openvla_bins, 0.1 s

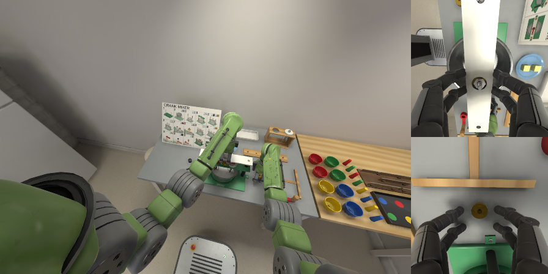R 326 239 871, 0 66 75, -22 73 -64, 54, tips 19 -35 147, 18 34 146, -18 34 146, -18 -34 147. L 110 106 754, 0 66 75, 22 -73 64, 44, tips 19 29 146, 18 -30 146, -18 -30 146, -18 30 146. Base. Camera 829, 0 -66 -75

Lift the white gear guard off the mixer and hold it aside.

128 128 128 128 128 128 139 128 128 128 128 128 128 128 128 128 128 126 128 127 122 122 128 127 127 58 128 128 128 128 128 128 128 128 128 128 128 128 128 128 128
